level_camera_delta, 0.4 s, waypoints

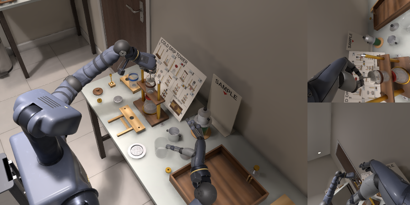R 90 834 628, -70 5 71, 63 -43 65, 96, tips 15 -12 123, 21 106 124, 4 106 125, -13 107 122, -28 104 102. L -18 950 1102, 13 88 46, -96 0 28, 2, tips 15 -35 124, 16 -59 125, 7 -45 63, -10 -43 56, -22 -41 51. Base. Camera 1251, 0 73 68, 100 0 0

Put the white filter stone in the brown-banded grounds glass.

R501500500 L500504499500501498498t501490496i502510497m500500500r500500500l500500500 B500500501
